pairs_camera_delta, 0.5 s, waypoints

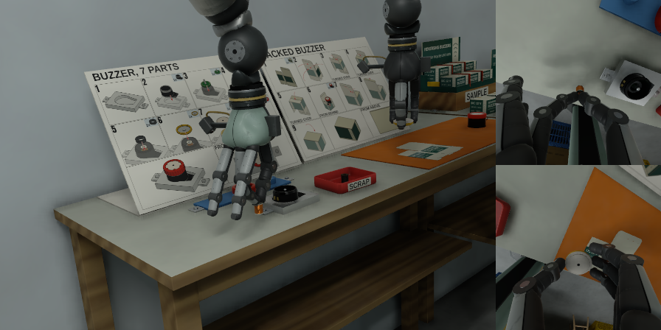R 341 -104 1166, 9 96 28, 34 -29 89, 39, tips 0 -29 145, 23 25 147, 0 28 147, -23 25 146. L 15 48 867, 10 96 24, 58 -25 77, 0, tips 0 9 145, 23 -87 141, 0 -6 146, -23 -87 141. Base. Camera 318, -9 -96 -25

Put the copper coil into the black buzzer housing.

R: position x=+0 y=+0 z=+0 grip=-15 thumb thumb_x=+0 thumb_y=+2 thumb_z=+0 index index_x=+0 index_y=-1 index_z=+0 middle middle_x=+0 middle_y=-4 middle_z=-1 | L: position x=+0 y=-14 z=-2 rotation rx=-0.1 ry=+0.0 rz=+0.0 grip=+1 thumb thumb_x=+0 thumb_y=-6 thumb_z=-3 index index_x=+0 index_y=+6 index_z=+3 middle middle_x=+0 middle_y=+9 middle_z=-5 ring ring_x=+0 ring_y=+9 ring_z=+4 | base forward=+0 left=+0 turn_left=+0.0
